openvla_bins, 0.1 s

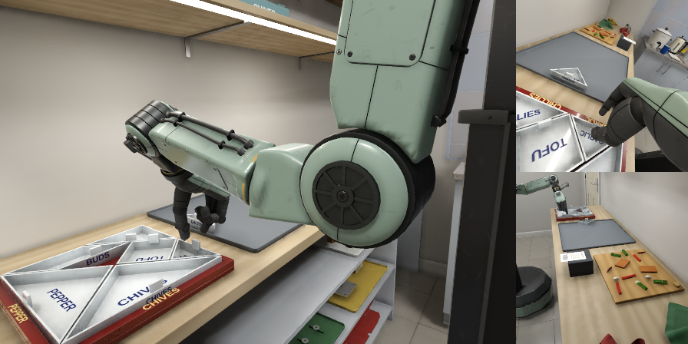R -135 123 664, -17 93 32, 67 -13 73, 16, tips 19 31 149, 20 81 150, 8 52 90, -13 48 79. Base. Camera 333, -4 -98 -21

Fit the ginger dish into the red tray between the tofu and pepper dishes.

127 123 137 125 108 121 51 128 128 128 128 128 128 128 128 128 128 128 128 128 128 128
